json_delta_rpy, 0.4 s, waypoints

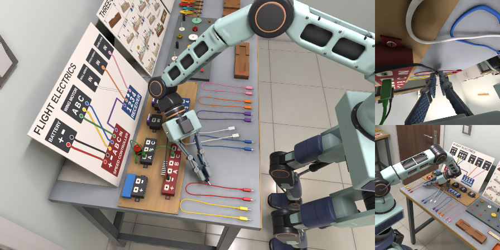R 482 129 29, -52 66 -54, -78 -62 -1, 11. Base. Camera 478 473 764, 8 -57 -82, -99 -13 -1

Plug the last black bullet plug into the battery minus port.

{"arm": {"position": {"x": 24.0, "y": 3.4, "z": 93.4}, "rotation": {"roll": -13.1, "pitch": -20.0, "yaw": 13.5}, "grip": 0.00}, "base": {"forward": 0.1, "left": 0.0, "turn_left": 0.0}}
